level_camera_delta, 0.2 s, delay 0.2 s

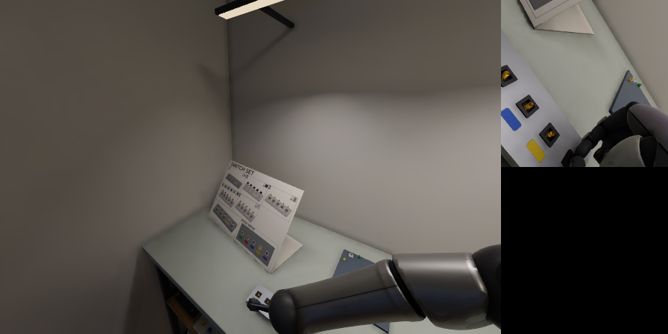R 127 542 289, 6 100 -5, 60 0 80, 0, tips 14 30 91, 16 43 92, 6 37 61, -8 34 54. Base. Camera 562, 0 36 93, 100 0 0

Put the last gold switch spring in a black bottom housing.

R500502499499500499500t500500500i500499499m500500500r500500500 B500500500
